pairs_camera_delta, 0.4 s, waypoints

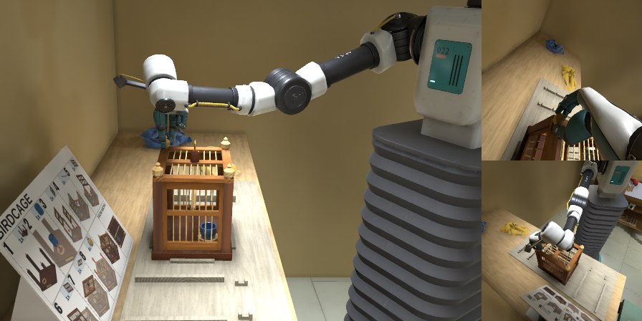R -200 -50 1206, -6 94 34, 11 -34 94, 16, tips 14 31 124, 24 62 125, 6 62 125, -10 43 56, -22 42 51. Base. Camera 621, 5 -94 -34

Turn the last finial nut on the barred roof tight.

position x=+0 y=-1 z=+1 rotation rx=+0.4 ry=-7.8 rz=-3.3 grip=+2 thumb thumb_x=+0 thumb_y=-2 thumb_z=+0 index index_x=+0 index_y=+2 index_z=+0 middle middle_x=+0 middle_y=+2 middle_z=+0 ring ring_x=+0 ring_y=+0 ring_z=+0 little little_x=+0 little_y=+0 little_z=+0 | base forward=+0 left=+0 turn_left=+0.0
